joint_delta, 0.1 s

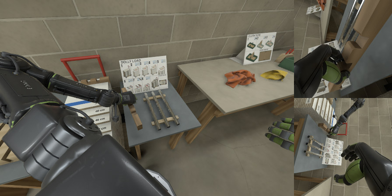R joints 95 82 -78 127 139 -46 -96, 383 -163 385, 64 45 -63, -45 88 17, 57, tips 15 11 124, 21 83 125, 3 82 126, -12 82 122, -28 84 110. L joints 24 105 -64 135 3 -33 49, 351 419 136, 31 46 -83, -84 55 -1, 24, tips 16 -27 124, 21 -66 126, 4 -65 125, -13 -63 121, -28 -61 110. Torso joints 364. Base. Head 39 46. Camera 83 51 634, 54 44 -72, 63 -78 0

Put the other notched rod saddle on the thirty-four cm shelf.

R500500500500500500500501t500500500m500500500r500500500l500499500 L511533503505546462537485t499468487i499519494m501509497r500505499l500500500 B500500500
